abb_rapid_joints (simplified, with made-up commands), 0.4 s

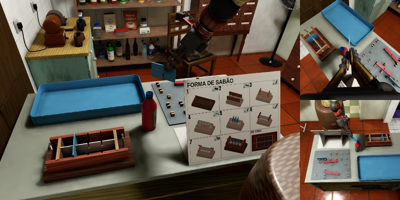R joints -5 -4 41 107 -115 -18 -90, 584 127 294, 44 32 -84, 58 -82 -1, 2. Torso joints 262. Base. Camera -14 502 678, 71 -35 -61, -44 -90 1
MoveAbsJ [-4.9,-4.3,40.6,106.8,-114.8,-18.0,-90.1], v10, fine, tool0;
g_MoveTo 2.3;
Set_torso [261.6];
Set_base [0.0,0.0,0.0];

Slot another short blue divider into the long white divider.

MoveAbsJ [-23.1,3.1,27.9,116.2,-107.2,1.2,-70.2], v300, fine, tool0;
g_MoveTo 0.0;
Set_base [0.1,-0.1,0.0];
